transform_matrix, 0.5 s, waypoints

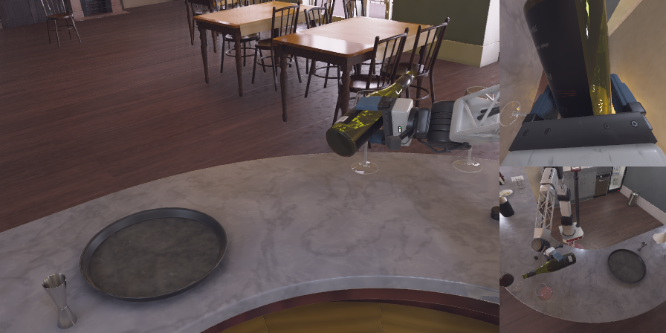R 842 -225 1275, 88 48 -7, -6 26 96, 79. Camera 76 517 1709, 78 -43 -46, -51 -86 -6
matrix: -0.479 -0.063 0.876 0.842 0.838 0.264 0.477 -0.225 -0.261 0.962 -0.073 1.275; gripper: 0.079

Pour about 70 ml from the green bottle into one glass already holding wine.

matrix: -0.565 -0.086 0.821 0.890 0.790 0.232 0.568 -0.159 -0.239 0.969 -0.063 1.267; gripper: 0.069
